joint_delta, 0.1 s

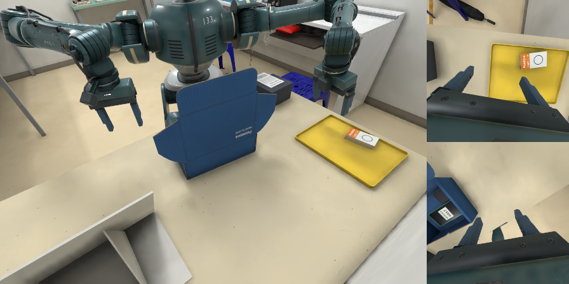R joints 124 51 -115 106 111 -87 50, 436 -239 156, 0 2 -100, 0 -100 -2, 70. L joints 115 63 -114 101 92 -99 141, 433 390 108, -8 24 -97, 96 28 -1, 100. Torso joints 247. Base. Camera 960 -62 518, -73 9 -68, 18 98 -7

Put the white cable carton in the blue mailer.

R500500500499500500500500 L453449495333497526476500 B500500500
